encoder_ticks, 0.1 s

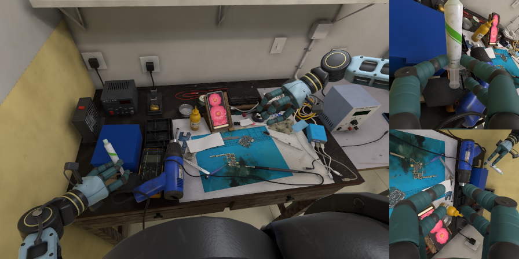R joints 63 39 -82 79 124 -60 -80, 484 -51 225, -16 76 -63, -8 62 78, 22, tips 18 -19 131, 19 19 131, -19 19 131, -19 -19 131. L joints -27 29 25 84 -70 54 -152, 408 413 120, 77 -48 -41, -26 -83 49, 12, tips 18 14 131, 19 -14 130, -19 -49 133, -19 24 129. Torso joints 816. Camera 106 239 653, 62 -11 -77, -14 -99 3
2763,2496,1112,2942,3459,1367,1138,22,18,-19,131,19,19,131,-19,19,131,-19,-19,131,1744,2383,2329,3007,1255,2661,319,12,18,14,131,19,-14,130,-19,-49,133,-19,24,129,816

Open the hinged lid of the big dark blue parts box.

2763,2496,1112,2942,3459,1367,1138,22,18,-19,131,19,19,131,-19,19,131,-19,-19,131,1744,2383,2329,3008,1255,2661,319,0,18,-5,122,20,14,113,-19,-62,129,-19,23,129,816
